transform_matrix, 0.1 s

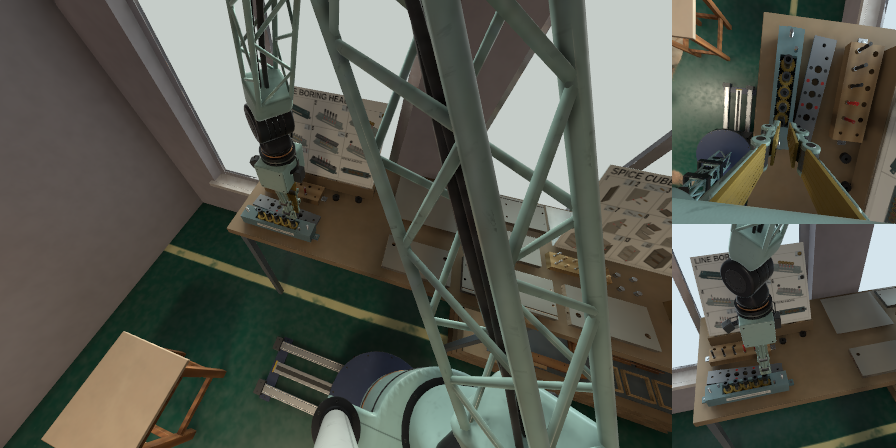R 454 531 125, 0 0 -100, 100 -1 0, 16. Base. Camera 46 233 781, 51 18 -84, 33 -94 0
matrix: 0.011 1.000 -0.003 0.454 1.000 -0.011 0.002 0.531 0.002 -0.003 -1.000 0.125; gripper: 0.016
base: 0.000 0.000 0.000

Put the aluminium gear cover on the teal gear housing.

matrix: 0.045 0.999 0.004 0.487 0.999 -0.045 -0.001 0.571 -0.001 0.004 -1.000 0.126
